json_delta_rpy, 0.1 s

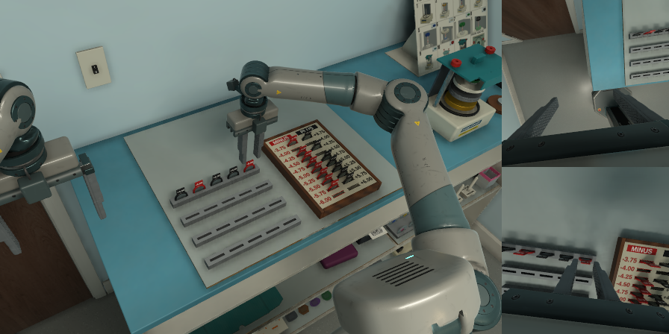R 678 -180 86, 0 0 -100, -1 -100 0, 36. L 501 319 328, 0 0 -100, 0 -100 0, 128. Base. Camera 21 271 917, 55 -38 -74, -52 -85 5

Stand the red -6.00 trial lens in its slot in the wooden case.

{"right": {"position": {"x": -0.1, "y": 0.2, "z": -4.9}}}
